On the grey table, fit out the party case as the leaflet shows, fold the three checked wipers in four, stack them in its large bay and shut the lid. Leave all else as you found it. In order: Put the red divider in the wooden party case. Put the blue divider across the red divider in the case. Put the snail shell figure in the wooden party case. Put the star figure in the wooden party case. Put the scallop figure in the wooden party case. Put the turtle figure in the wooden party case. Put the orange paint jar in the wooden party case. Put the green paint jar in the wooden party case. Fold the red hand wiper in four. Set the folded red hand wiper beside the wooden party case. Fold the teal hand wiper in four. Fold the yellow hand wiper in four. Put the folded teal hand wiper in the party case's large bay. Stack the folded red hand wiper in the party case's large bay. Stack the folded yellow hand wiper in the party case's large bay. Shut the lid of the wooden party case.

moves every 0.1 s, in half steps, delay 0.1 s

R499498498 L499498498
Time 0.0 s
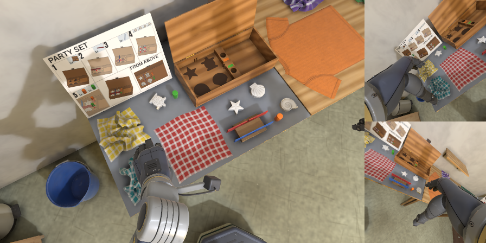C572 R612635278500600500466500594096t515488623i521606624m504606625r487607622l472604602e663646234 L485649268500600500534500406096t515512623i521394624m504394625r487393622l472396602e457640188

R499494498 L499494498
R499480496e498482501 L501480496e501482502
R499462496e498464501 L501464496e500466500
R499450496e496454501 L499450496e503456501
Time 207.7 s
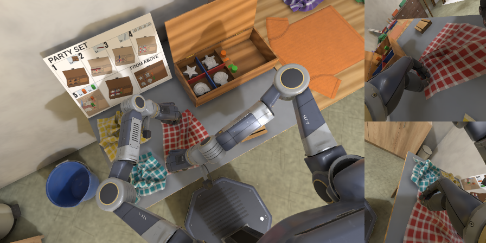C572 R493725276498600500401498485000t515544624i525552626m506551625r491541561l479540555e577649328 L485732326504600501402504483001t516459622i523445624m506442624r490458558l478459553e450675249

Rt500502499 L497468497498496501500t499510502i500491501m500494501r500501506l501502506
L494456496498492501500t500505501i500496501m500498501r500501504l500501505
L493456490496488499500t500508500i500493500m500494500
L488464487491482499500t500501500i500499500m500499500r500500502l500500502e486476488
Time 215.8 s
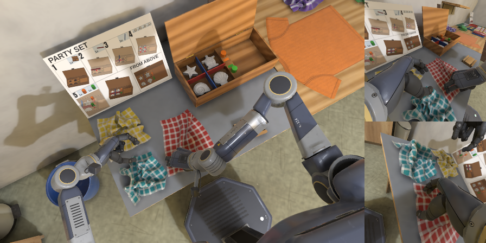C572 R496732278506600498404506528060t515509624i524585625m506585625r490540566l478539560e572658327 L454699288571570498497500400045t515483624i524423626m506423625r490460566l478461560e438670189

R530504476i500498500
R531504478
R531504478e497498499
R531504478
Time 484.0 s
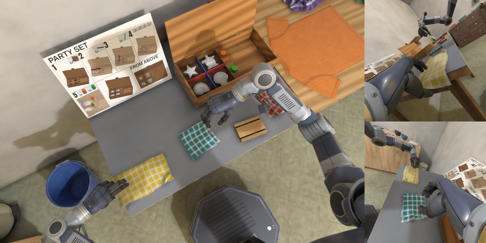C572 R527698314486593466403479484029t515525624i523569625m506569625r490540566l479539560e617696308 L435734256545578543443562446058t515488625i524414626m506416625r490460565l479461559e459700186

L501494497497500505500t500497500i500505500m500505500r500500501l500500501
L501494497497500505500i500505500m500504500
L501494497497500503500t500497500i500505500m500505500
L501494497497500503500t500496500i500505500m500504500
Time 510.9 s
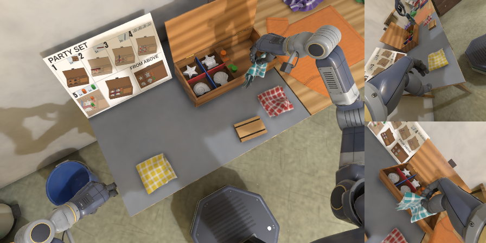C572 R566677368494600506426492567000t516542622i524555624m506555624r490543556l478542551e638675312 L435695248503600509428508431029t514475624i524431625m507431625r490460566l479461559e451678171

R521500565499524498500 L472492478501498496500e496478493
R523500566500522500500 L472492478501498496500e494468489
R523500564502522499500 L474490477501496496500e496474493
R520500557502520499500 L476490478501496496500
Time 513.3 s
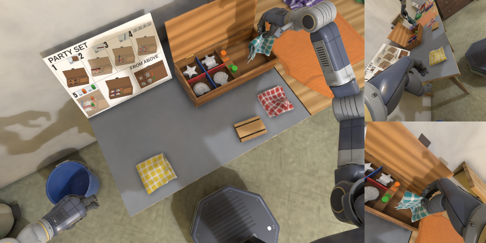C572 R574678396497600507451493587000t516542622i524555624m506555624r490543556l478542551e631666316 L423692239509599510431513428029t514475624i524431625m507431625r490460566l479461559e450671169

R503514497
R503522497
R504528494497500499500
R504532492
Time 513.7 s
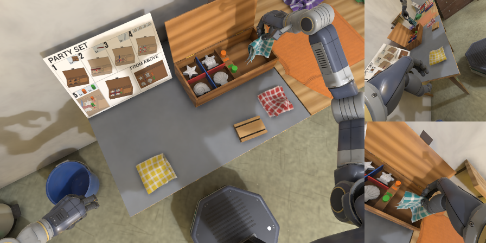C572 R574682396497600505451494587000t516542622i524555624m506555624r490543556l478542551e631668316 L423692239509599510431513429029t514475624i524431625m507431625r490460566l479461559e450671169

R504532494497500499500
R504532494
R504532494499500498500e507512496
R504532494497500499500
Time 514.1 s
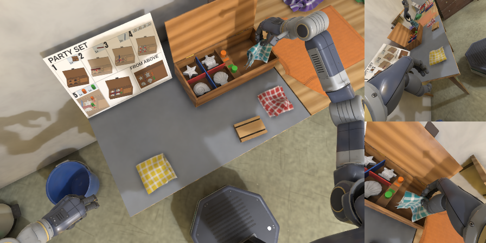C572 R575689394498600504451496587000t516542622i524555624m506555624r490543556l478542551e632672315 L423692239509599510431513429029t514475624i524431625m507431625r490460566l479461559e450671169

R504530494
R504532494497500499500
R503532497
R501530502
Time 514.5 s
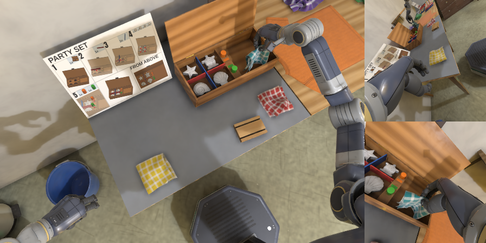C572 R576697394499600502451498587000t516542622i524555624m506555624r490543556l478542551e633676313 L423692239509599510431513429029t514475624i524431625m507431625r490460566l479461559e450671169

R497530505
R493526511
R491520518503500501500
R490518520505500503500
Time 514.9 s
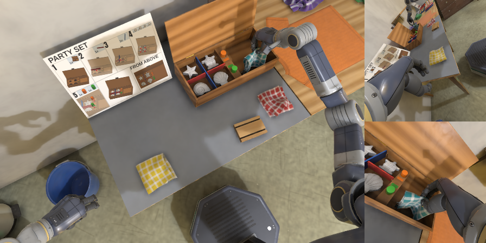C572 R574703396499600502451498587000t516542622i524555624m506555624r490543556l478542551e632678313 L423692239509599510431513428029t514475624i524431625m507431625r490460566l479461559e450671169

R488516523505500503500
R488516523505500503500
R490518520505500503500
R490520520505502503500
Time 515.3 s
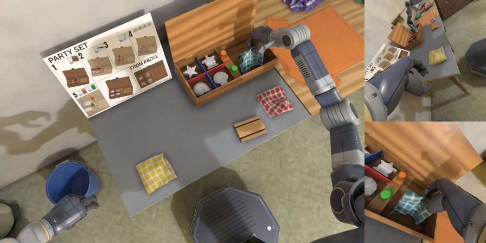C572 R572707401498600505451494587000t516542622i524555624m506555624r490543556l478542551e628679314 L423692239509599510431513428029t514475624i524431625m507431625r490460566l479461559e450671169

R492520519506502504500
R491518518508500504500
R494516514
R495512510505500503500
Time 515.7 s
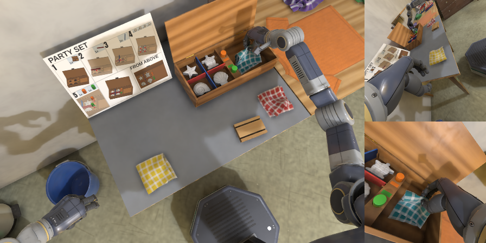C572 R569711405495599509452490587000t516542622i524555624m506555624r490543556l478542551e625681314 L423692239509599510431513428029t514475624i524431625m507431625r490460566l479461559e450671169

R496508506
hold
hold
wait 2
R501504502503500501500
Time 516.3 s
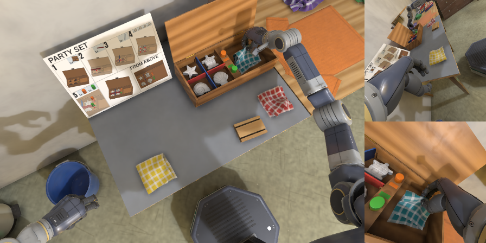C572 R568713407494599511452488587000t516542622i524555624m506555624r490543556l478542551e624681314 L423692239509599510431513429029t514475624i524431625m507431625r490460566l479461559e450671169

R500510506505500503500
R497516509506502504500
R494518513508502504500
R494522513510502505500
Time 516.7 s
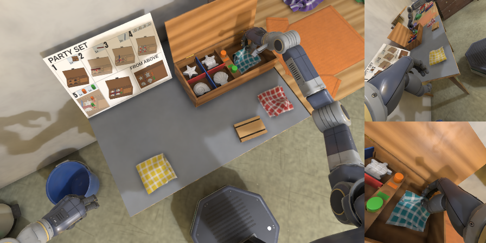C572 R567715409492599514453484587000t516542622i524555624m506555624r490543556l478542551e623684313 L423692239509599510431513429029t514475624i524431625m507431625r490460566l479461559e450671169

R495524512510502505500
R495524512510502505500e497510497
R495524510510502505500
R497524509510502505500
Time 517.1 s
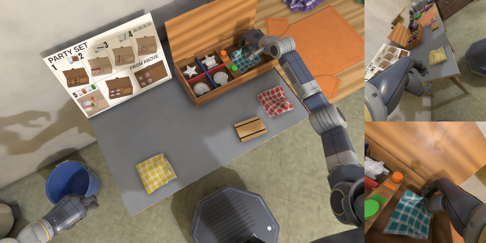C572 R566720412490597521454477586000t516542622i524555624m506555624r490543556l478542551e623686312 L423692239509599510431513428029t514475624i524431625m507431625r490460566l479461559e450671169

R497524509510500505500
R498524507508500506500
R499520504508502504500
R499514503508502504500
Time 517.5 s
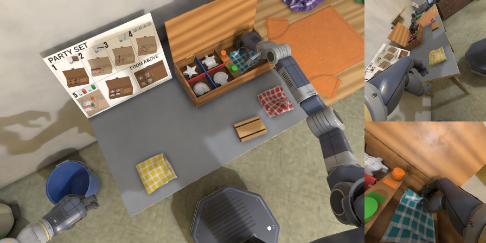C572 R565725414486595527456469584000t516542622i524555624m506555624r490543556l478542551e622690311 L423692239509599510431513429029t514475624i524431625m507431625r490460566l479461559e450671169

R499510503t501506498i499496499m500497499
Rt500504499i499497500m500498500
R502496499t500503499i499498500
Rt500501500i499500500m500501500r500499502l500499501
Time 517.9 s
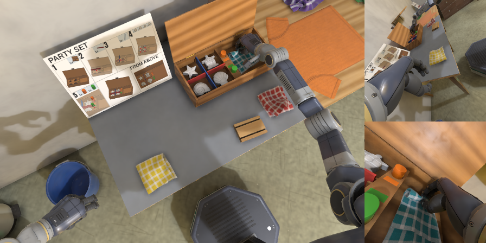C572 R564728415485594530457466584000t516542623i524555625m506555624r490543556l478542551e621691310 L423692239509599510431513429029t514475624i524431625m507431625r490460566l479461559e450671169

R503494497t500495501i500503500m500504500r500499504l501498506
R503494497t500489502i501507501m500508501r500497507l501498505
R501494497t500491501i501505500m500505501r500498507
R502494499t500490501i500508500m500508501r500499505l500500502
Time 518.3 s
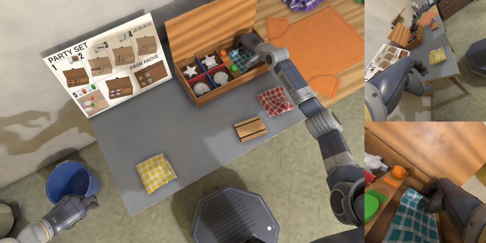C572 R564727415485594530457466584006t515537624i523558625m506559624r490541560l479539555e622691310 L423692239509599510431513429029t514475624i524431625m507431625r490460566l479461559e450671169

Rr500500502
Rm500504500r500500502l500500502
R501498497
Rl500500502
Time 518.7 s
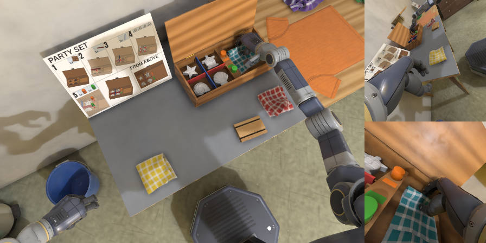C572 R564726415485594530457466584023t515528625i523566625m506566625r490540566l478539558e622691310 L423692239509599510431513429029t514475624i524431625m507431625r490460566l479461559e450671169

hold
R501498497t500499500m500501500l501500501
R501490497
R503480497t500498500i500502500m500502500
R503466497
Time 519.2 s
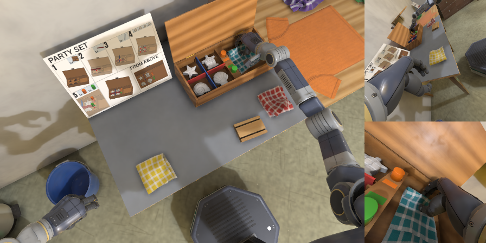C572 R564725415485594530457466584025t515527625i523566625m506567625r490540566l479539559e622691310 L423692239509599510431513429029t514475624i524431625m507431625r490460566l479461559e450671169

R503458497t500498500
R506456492497500499500
R508458487495500497500i500501500m500501500
R510458484493500498500
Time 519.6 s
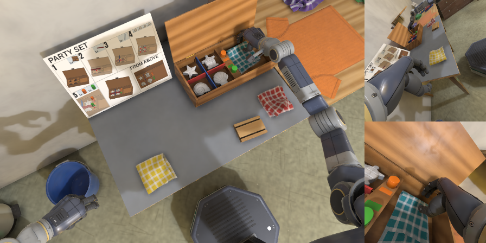C572 R565717414486595529457467584028t515525625i523568625m506569625r490540566l479539559e624689311 L423692239509599510431513429029t514475624i524431625m507431625r490460566l479461559e450671169

R509458482493500498500t500499500
R510460480492500496500
R514462479494500496500i500501500m500501500e516480505
R515466474492500496500
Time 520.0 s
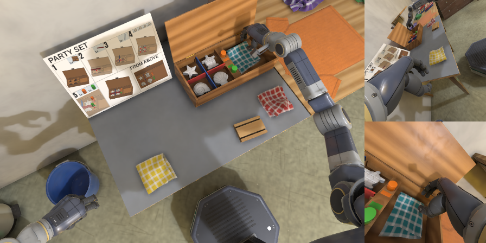C572 R567708410488596525456473586030t515524625i523569625m506569625r490540566l479539559e626686312 L423692239509599510431513429029t514475624i524431625m507431625r490460566l479461559e450671169

R516468472493502498500t500499500
R516470472493502498500
R516470472492500496500i500501500
R515472474492500496500
